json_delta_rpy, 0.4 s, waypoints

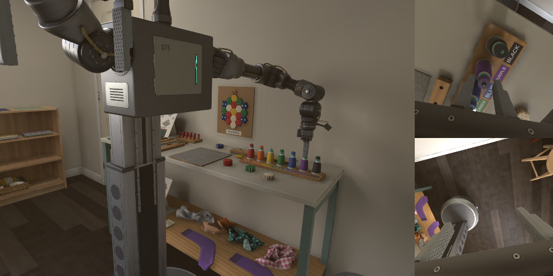R 426 -467 1249, 0 0 -100, 0 -100 0, 110. L 381 593 903, 0 0 -100, 21 -98 0, 31. Base. Camera 721 -604 1226, -60 77 -22, 79 62 2

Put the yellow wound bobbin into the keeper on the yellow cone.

{"right": {"position": {"x": 0.0, "y": 0.1, "z": 0.0}}, "left": {"position": {"x": -22.2, "y": 7.5, "z": 32.0}, "rotation": {"roll": -0.1, "pitch": 0.0, "yaw": 0.3}}}
